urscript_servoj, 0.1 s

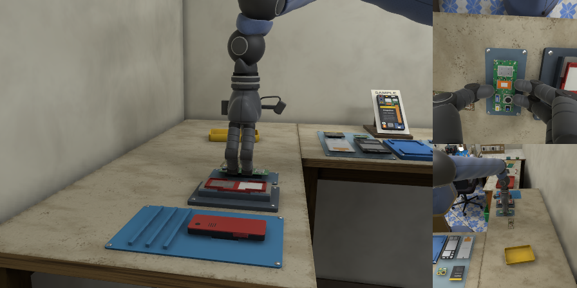R joints 123 38 -121 117 -70 18 75, 683 -200 16, 0 0 -100, -1 100 0, 34, tips 0 -31 159, 15 26 160, -15 26 160. Torso joints 463. Camera 573 552 251, 22 -95 -23, -97 -22 1
servoj([2.1419, 0.6588, -2.1164, 2.0426, -1.2202, 0.3092, 1.3051])
rq_move(198)
set_thumb([0.000, -0.031, 0.159])
set_index([0.015, 0.026, 0.160])
set_middle([-0.015, 0.026, 0.160])
set_torso([0.463])

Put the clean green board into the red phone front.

servoj([2.1548, 0.6533, -2.1032, 2.0394, -1.2326, 0.3293, 1.3085])
rq_move(223)
set_thumb([0.000, -0.027, 0.158])
set_index([0.015, 0.022, 0.160])
set_middle([-0.015, 0.023, 0.160])
